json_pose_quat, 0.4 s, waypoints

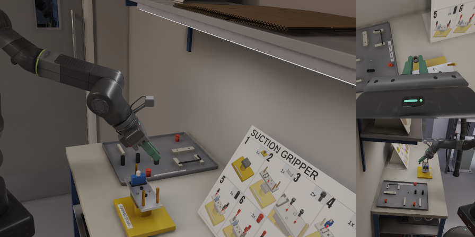R 400 -451 163, 53 -32 -79, -52 -85 0, 15. Base. Camera -212 -1095 644, 68 63 -38, 69 -72 6
{"arm": {"position": [0.400, -0.451, 0.163], "rotation": [0.087, 0.909, -0.257, 0.316], "gripper": 0.015}, "base": [0.000, 0.000, 0.000]}

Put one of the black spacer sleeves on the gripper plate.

{"arm": {"position": [0.326, -0.537, 0.182], "rotation": [0.117, 0.883, -0.336, 0.307], "gripper": 0.000}}
